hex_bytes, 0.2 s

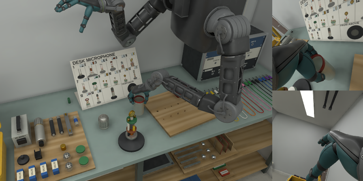R -251 380 926, -57 57 -59, -59 -79 -19, 96, tips 15 -12 123, 21 106 124, 4 106 125, -13 107 122. L 34 884 1026, -1 100 1, 96 1 -27, 52, tips 15 -13 124, 21 -81 125, 4 -81 125, -12 -75 122. Base. Camera 1009, 1 62 78, 100 -2 0

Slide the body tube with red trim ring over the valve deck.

80080080080080080000080080080080080080080080080080080080074580F5C87FF80280D9B4800800800800800800800800800800800800800800800
